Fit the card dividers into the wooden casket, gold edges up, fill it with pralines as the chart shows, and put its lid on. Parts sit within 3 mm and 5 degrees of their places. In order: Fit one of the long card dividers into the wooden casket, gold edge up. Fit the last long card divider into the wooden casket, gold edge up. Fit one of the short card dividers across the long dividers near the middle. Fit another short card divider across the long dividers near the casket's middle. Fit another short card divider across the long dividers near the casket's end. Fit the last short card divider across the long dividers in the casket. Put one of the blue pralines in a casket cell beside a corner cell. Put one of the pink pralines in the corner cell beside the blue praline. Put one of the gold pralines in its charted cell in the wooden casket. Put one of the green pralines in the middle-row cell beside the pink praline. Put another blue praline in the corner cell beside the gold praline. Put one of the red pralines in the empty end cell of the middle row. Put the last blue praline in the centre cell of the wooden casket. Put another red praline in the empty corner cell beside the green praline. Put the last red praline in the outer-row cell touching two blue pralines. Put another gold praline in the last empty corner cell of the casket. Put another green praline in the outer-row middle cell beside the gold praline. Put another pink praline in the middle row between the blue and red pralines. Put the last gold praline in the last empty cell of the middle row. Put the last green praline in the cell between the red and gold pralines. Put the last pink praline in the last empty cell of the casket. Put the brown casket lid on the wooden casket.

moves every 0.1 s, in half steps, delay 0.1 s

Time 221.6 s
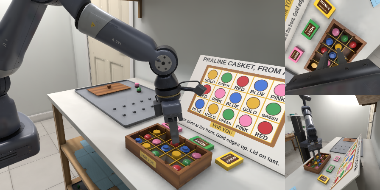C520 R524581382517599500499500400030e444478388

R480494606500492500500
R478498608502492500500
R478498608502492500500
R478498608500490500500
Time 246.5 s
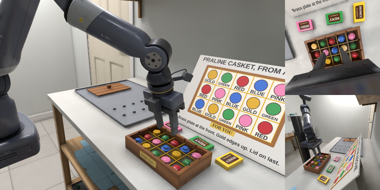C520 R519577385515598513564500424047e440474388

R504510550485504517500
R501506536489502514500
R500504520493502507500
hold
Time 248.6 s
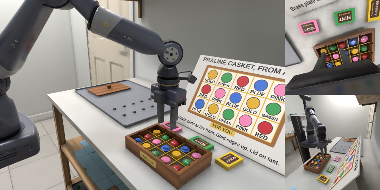C520 R520580397500600500561500421044e446480397

R460496579500520500500
R456496588500522498500
R453496595502522500500
R453496595502522500503
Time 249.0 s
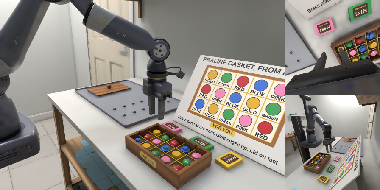C520 R511580415500600499549499413044e441476404

R453496595500522500500
R451498595500522500500
R453496593502522502500
R453496593502522502500
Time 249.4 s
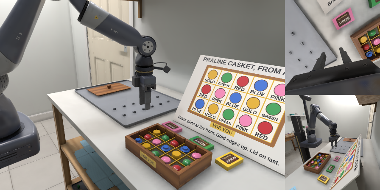C520 R501579436500600499533499406047e436473413

R455496594502522500500
R453496595502522500500
R453496593502522500500
R454498590500522500500
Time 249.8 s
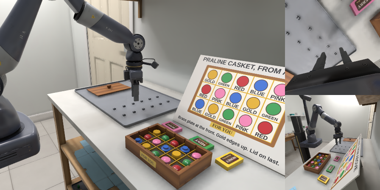C520 R491579457500600500517500401047e431472422

R454498590500522502500
R455496592502522502500
R453496595502522500500
R455498592502522500500
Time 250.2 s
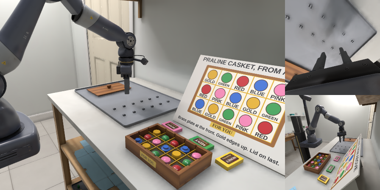C520 R481578477500600499500499400047e427473432

R453496593502522502500
R453496593502522502500
R455496592502522500500
R454496590500522500503
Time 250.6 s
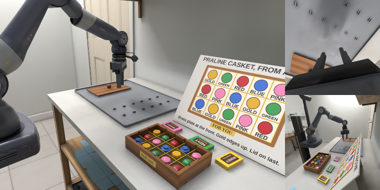C520 R471578497500600500483500401047e423476442

R453496593500522500500
R455496592502522500500
R455496592502522500500
R454496588502522502500
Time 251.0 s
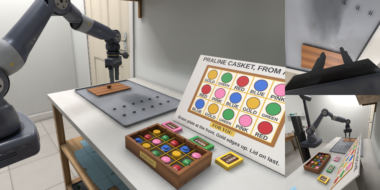C520 R462577518500600499467499406050e419483453

R454496588502524502500
R459500581502522500500
R468516563500514500500
R481528536500508500500
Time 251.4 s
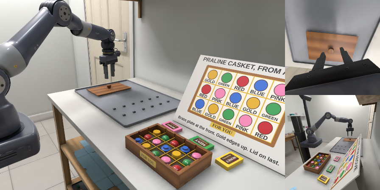C520 R452577537500600500452500412050e416492464

R493520516
R498504502
hold
hold
hold
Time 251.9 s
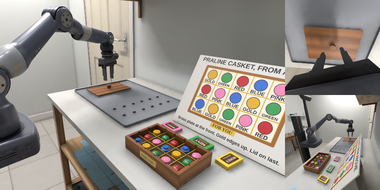C520 R451581540500600499450500414050e415498468

hold
R501498496
hold
R501496496
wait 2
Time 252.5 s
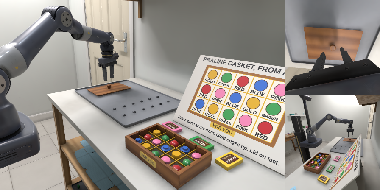C520 R451581540500600499450500414050e415497467

hold
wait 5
R499522496502500500494
R497544496502502500500
R497548496
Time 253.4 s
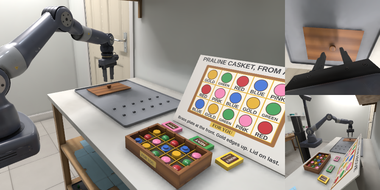C520 R451584540500600500450500414044e415498467

R498538498
R500534498
R500528498
R501518496
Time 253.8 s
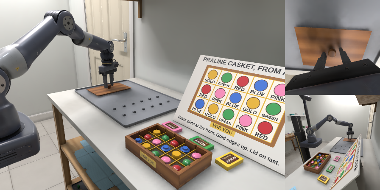C520 R450593540500600500449500414044e416501469

hold
R500498498
R500496498500500500477
R500498498
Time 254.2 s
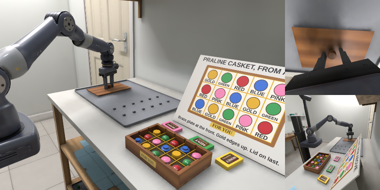C520 R450595540500600500449500414044e416502470

hold
hold
hold
hold
R500498498500500500494
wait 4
R500468492
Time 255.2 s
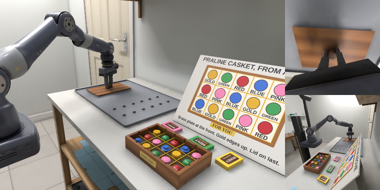C520 R450595540500600500449500414025e416502470

R503440485500498502500
R510438466500490500500
R514458444500482500500
R520474423500474500500
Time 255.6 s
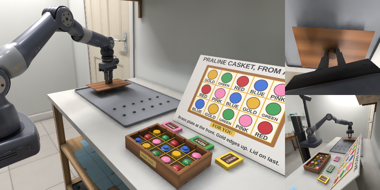C520 R451586536500600500452500412025e416496466

R527484407500470500500
R528488401500470500500
R527488399500470500500
R527488397498468500500
